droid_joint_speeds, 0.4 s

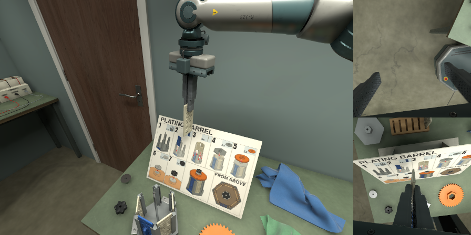R joints 125 22 -104 91 -59 91 -69, 582 -80 382, 1 -1 -100, -71 -70 0, 4. L joints 153 80 -120 111 -69 116 -147, 401 521 372, 0 0 -100, 0 -100 0, 128. Torso joints 678. Base. Camera 144 -5 624, 84 -7 -54, -8 -100 0

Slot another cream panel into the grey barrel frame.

[0.01, -0.25, -0.02, 0.38, 0.01, -0.36, 0.76, 1.00, 0.00, 0.00, 0.00, 0.00, 0.00, 0.00, 0.00, 0.00, -0.001, 0.000, 0.000, 0.000]
